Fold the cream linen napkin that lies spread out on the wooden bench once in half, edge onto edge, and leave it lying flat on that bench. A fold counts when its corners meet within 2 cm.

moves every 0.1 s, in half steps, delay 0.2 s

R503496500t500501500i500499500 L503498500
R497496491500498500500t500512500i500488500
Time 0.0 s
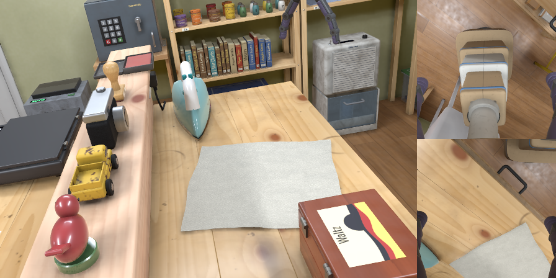C528 R553567492500600500572500430126t500426646i500574647e567477542 L622560428500600500428500570126t500575646i500426647e666480397

R486496480499496501500
R473496463497490503500t500510499i500490499
R458494444494484503500t500507499i500490499
R449494432490478504500t500506500i500489500
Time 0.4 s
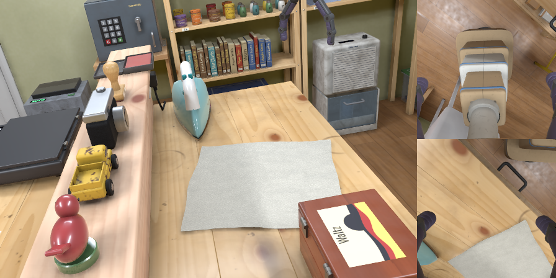C528 R551567491500600500573500431112t500435647i500564647e566476540 L622560428500600500428500570126t500575646i500426647e666480397

R448494434486474505500t500506500i500488500
R448492434484472507500t500506500i500488500
R448492434484470510500t500507500i500495500e481518463
R446492432484470510500t500508500i500495500e478526463
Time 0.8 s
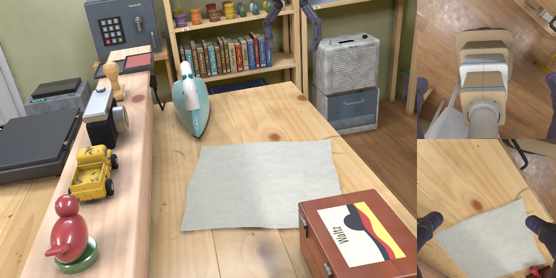C528 R541566477499600493582497443092t500444646i500552647e564476529 L622560428500600500428500570126t500575646i500426647e666480397

R446494432484472510500t500508500
R446494432487474510500t500500501i500493500
R446492432490478510500t500511500i500476497
R458492444493484507500t500502500i500501500 L506498500
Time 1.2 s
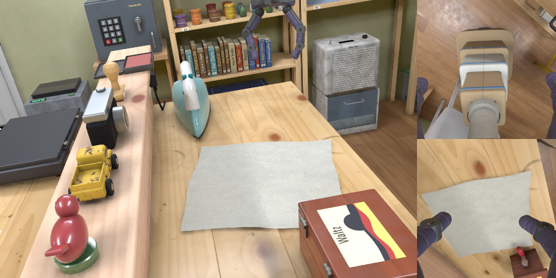C528 R527566461496598481594497465073t500454646i500544647e561480521 L622560428500600500428500570126t500575646i500426647e666480397

R473494463496490504500t500502499i500506500
R488496481e495516477
R497496494i500505500e495514491
R503496500499500501500
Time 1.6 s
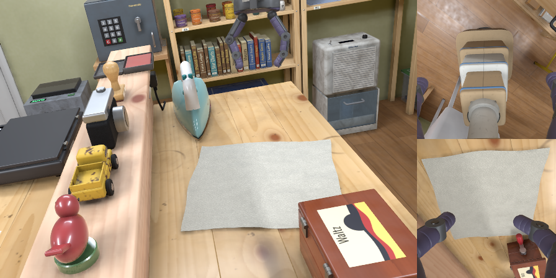C528 R518565450495597477597499475067t500457646i500540646e560482509 L622560428500600500428500570126t500575646i500426647e666480397

hold
hold
hold
hold
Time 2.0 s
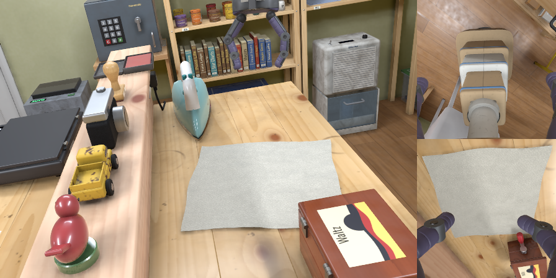C528 R518565450494597476597500475070t500456646i500542646e559483509 L622560428500600500428500570126t500575646i500426647e666480397

R506494500
hold
R506494500
hold
hold
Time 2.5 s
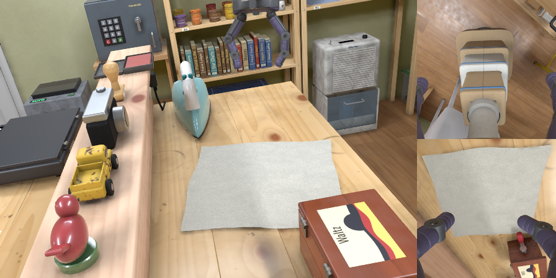C528 R518565449494597476597500475070t500456646i500542646e559483509 L622560428500600500428500570126t500575646i500426647e666480397

hold
R504502502 L503502500
R504512502e497518494 L504512502e497518500
R504524502e500532494 L506526500e497532500
R504536502e500542494 L504536499e497542500
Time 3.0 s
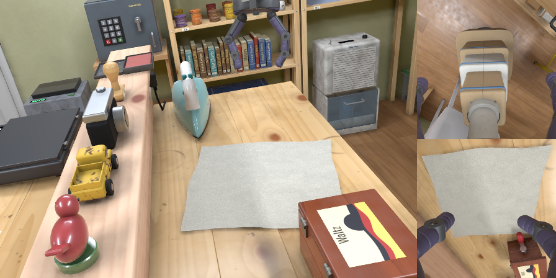C528 R518565449494597476597500475070t500456646i500542646e559483509 L622561428500600500428500570126t500575646i500426647e666481397

R504542499e497546494 L503544500e496548498
R504550499e496548493 L503550500e492552497
R504546502e497546494 L504546502e494548497
R504538502e499544496 L504540502e497544500
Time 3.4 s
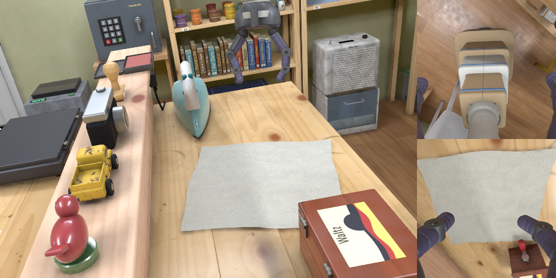C528 R518574449494597476597500475070t500456646i500543646e559491509 L622570428500600500428500570126t500575646i500426647e665489397

R504536502e500544494 L504538502e497544500
R503538500e499544493 L504538499e497544500
R503540500e499544493 L504540499e496546498
R503538500e499542493 L503540500e496544498
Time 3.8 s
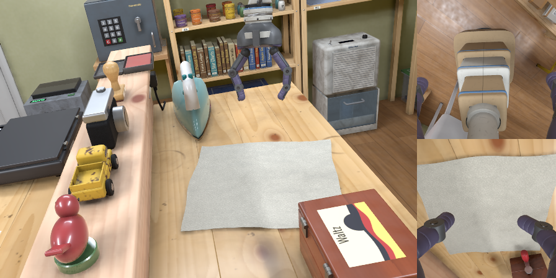C528 R518584449494597476597500475070t500456646i500543646e559500509 L622580428500600500428500570126t500575646i500426647e664499396

R506534500e500540494 L504538502e497542500
R506536500e497542494 L504538502e497544500
R504538502e497544494 L504538499e496544498
R501536501e497542494 L504538499e496544498
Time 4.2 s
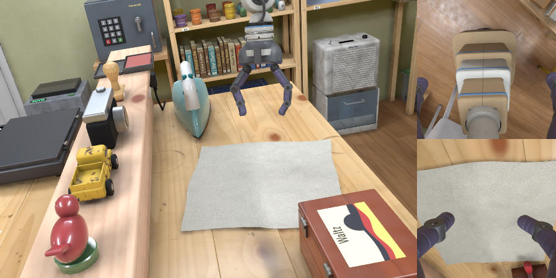C528 R518593449494597476597500475070t500456646i500543646e559508509 L622589428500600500428500570126t500575646i500426647e664508396

R503536500e499540493 L503536500e496542498
R503534500e499538493 L503534500e497540500
R504532502e500538494 L504534502e497542500
R504526502e502538496 L504530502e499540501
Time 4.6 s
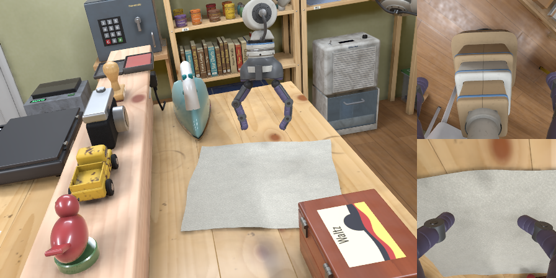C528 R518602449494597476597500475070t500456646i500543646e559517509 L622597428500600500428500570126t500575646i500426647e663518395

R503516500e500530494 L503518500e499530501
R503504500 L503506500
hold
hold
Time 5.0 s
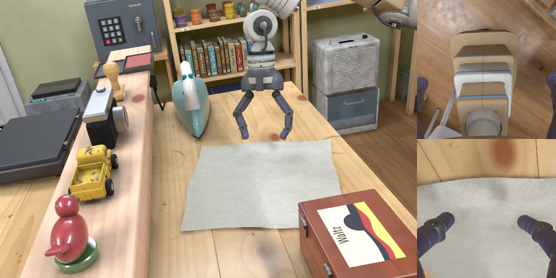C528 R518607449494597476597500475070t500456646i500543646e559524509 L622603428500600500428500570126t500575646i500426647e663525395

hold
hold
R499504499499498501500
R492510500
R486522500496496501500e483530497
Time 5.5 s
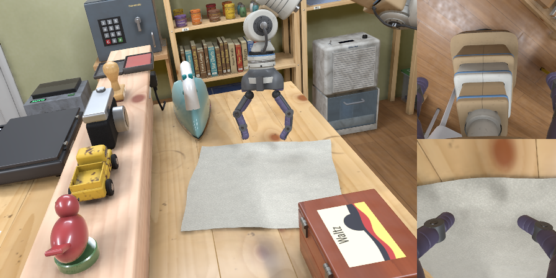C528 R518607449494597476597500475070t500456646i500543646e559524509 L622603428500600500428500570126t500575646i500426647e663525395

R483528500494494503500e479536501
R489524500
R497514500
hold
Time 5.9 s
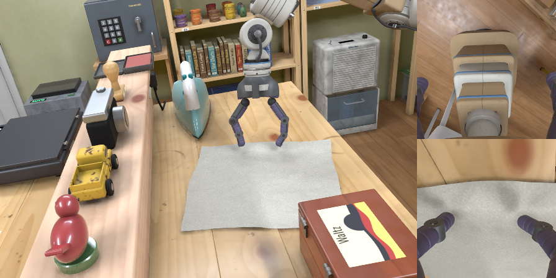C528 R515612449494596474598500478070t500456646i500543646e556528510 L622603428500600500428500570126t500575646i500426647e663526395

R504500502500500500500
hold
hold
hold
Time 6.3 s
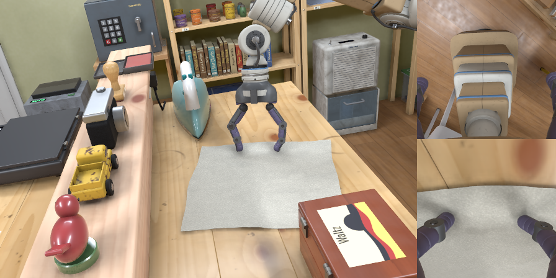C528 R514614449494596473598500479070t500456646i500543646e555530510 L622603428500600500428500570126t500575646i500426647e663526395

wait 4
R503500500
R503504500
R503496500
hold
R503496500
hold
hold
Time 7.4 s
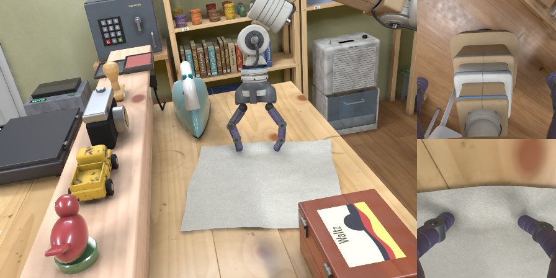C528 R514614449494596473598500479070t500456646i500543646e555530510 L622603428500600500428500570126t500575646i500426647e663526395

hold
R504498502
R504500502
hold
Ri500501501
hold
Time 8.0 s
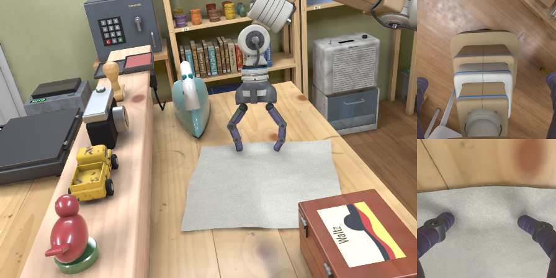C528 R514614449494596473598500479070t500456646i500543646e555530510 L622603428500600500428500570126t500575646i500426647e663526395

hold
R507500510
R509500521500502500500
R515500539501504499500
R517500550501506499500
R518500554506508497500i500501500
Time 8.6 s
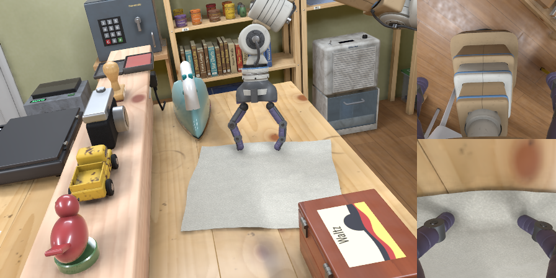C528 R515614451494596473598500478070t500456646i500543647e555530512 L622603428500600500428500570126t500575646i500426647e663526395

R517500556510508496500
R516498554513510496500
R514498556516510496500
R513498554517510495500t500500501
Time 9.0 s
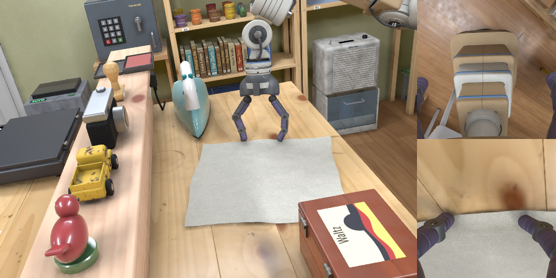C528 R518614462495597476596498473071t500456646i500544647e556528521 L622603428500600500428500570126t500575646i500426647e663526395

R513498554519512493500
R511498555519512493500
R509500555517510495500i500499500
R509500555514508498500
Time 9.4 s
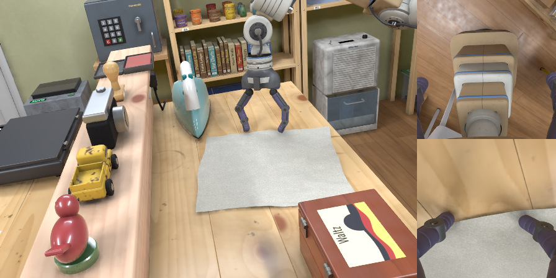C528 R520614472497599486594498466071t500456646i500544647e557526523 L622603428500600500428500570126t500575646i500426647e663526395

R507498557511508497500
R506498558509506497500
R504498554504504499500i500499500
R505498540
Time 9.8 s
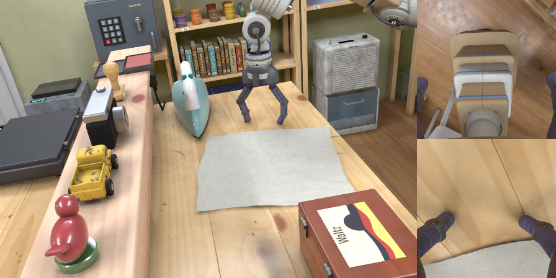C528 R521615486499600498591500459071t500456647i500544647e558524526 L622603428500600500428500570126t500575646i500426647e663526395

R505498526
R505498511t500500499i500499500
hold
Ri500499500
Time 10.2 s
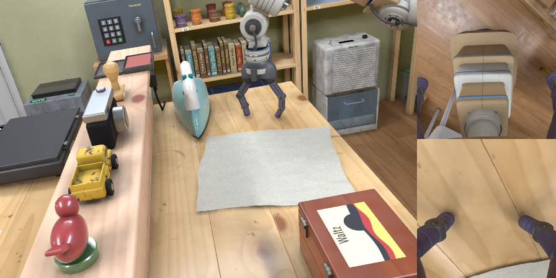C528 R522615494500600499591500458071t500456647i500543647e559524532 L622603428500600500428500570126t500575646i500426647e663526395

hold
R503496500
R500484494
R499470482
R497466456496492501500
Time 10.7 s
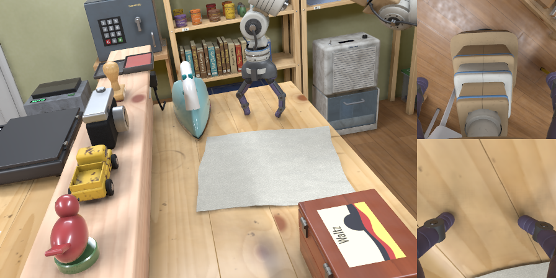C528 R522615495500600500591500457070t500456646i500543646e559524532 L622603428500600500428500570126t500575646i500426647e663526395

R493470432491486503500
R491482423484480504500
R491492421477476505500
R490498426473476506500
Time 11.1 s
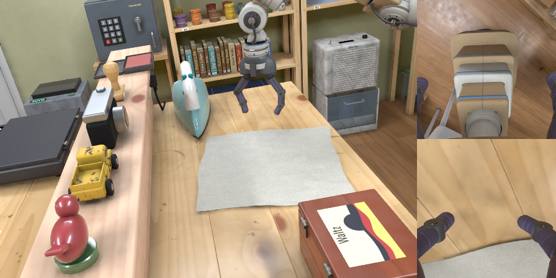C528 R520609486500600497593499462070t500456646i500543647e560522526 L622603428500600500428500570126t500575646i500426647e663526395

R492498425474476508500
R491496421477478508500
R491500415483480508500
R491516421489488505500
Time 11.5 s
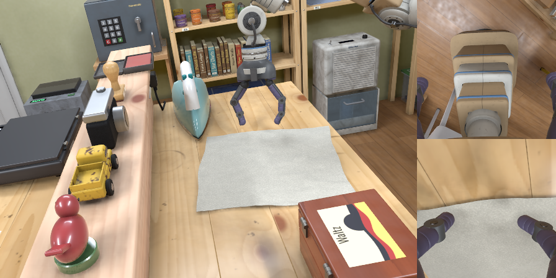C528 R517609469498598480598498479070t500456646i500543647e558524523 L622603428500600500428500570126t500575646i500426647e663526395

R492530430
R495530455
R500518480
R502506496
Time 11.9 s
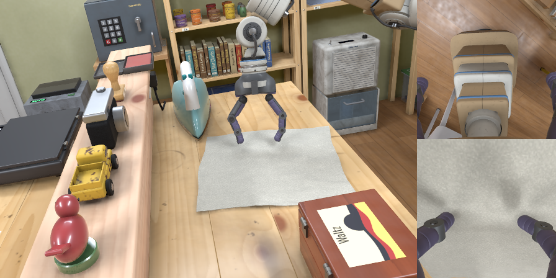C528 R515611453497596472599500489070t500456646i500543647e556528513 L622603428500600500428500570126t500575646i500426647e663526395

Ri500501500
hold
hold
R505500511501502501500i500500501
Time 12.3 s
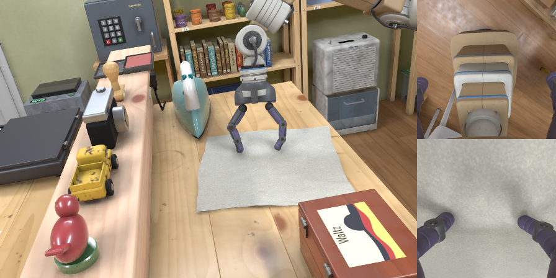C528 R514615449497596471599500489070t500456646i500543646e555530510 L622603428500600500428500570126t500575646i500426647e663526395

R511500526503506500500i500500501
R514500544509514497500
R516500557516520496500
R516500560518524496500
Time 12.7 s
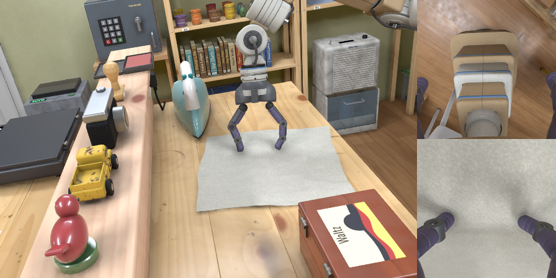C528 R515615450497596471599500488070t500456646i500543646e555530512 L622603428500600500428500570126t500575646i500426647e663526395

R517500561521526496500t500500501i500500501
R518500560521526496500e503496506
R517500558517524498500
R513500548511516497500
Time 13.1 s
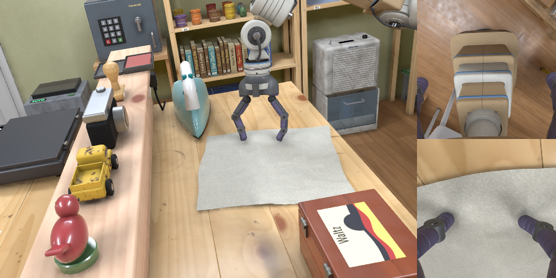C528 R518615463496599483596499471071t500456646i500543647e557527516 L622603428500600500428500570126t500575646i500426647e663526395

R510500534507508499500t500501500i500499500
R508502517t500505499i500492499
Rt500509499i500486499
Rt500510498i500484498
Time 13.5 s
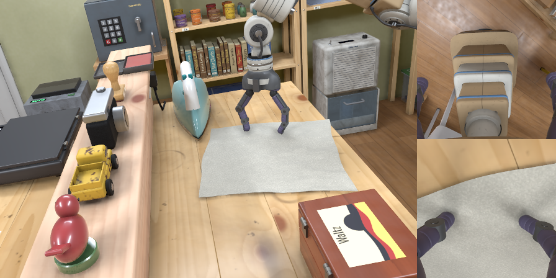C528 R520614472497600491592500460071t500456646i500544647e557526519 L622603428500600500428500570126t500575646i500426647e663526395

Rt500508499i500488499
Rt500506500
hold
Ri500499501
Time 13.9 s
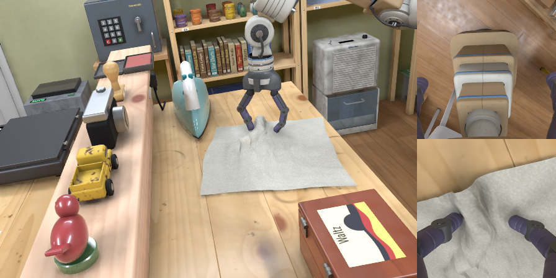C528 R520615473497600492591500459048t500466645i500531645e557526520 L622603428500600500428500570126t500575646i500426647e663526395

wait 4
Rt500500501i500502501
Rt500493502i500509502
Rt500482501i500520501
R503500503t500477500i500525501
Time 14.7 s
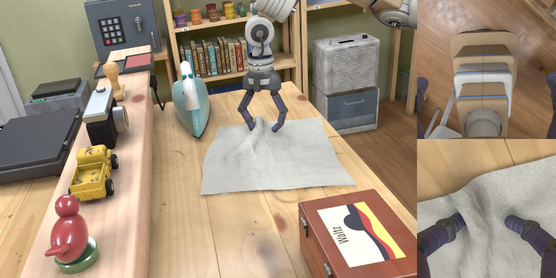C528 R520615473496600492591500460042t500470646i500528646e557526519 L622603428500600500428500570126t500575646i500426647e663526395

Rt500479499i500524500
Rt500489499i500521499
R506500503t500497500i500517499
Rt500501500i500512498
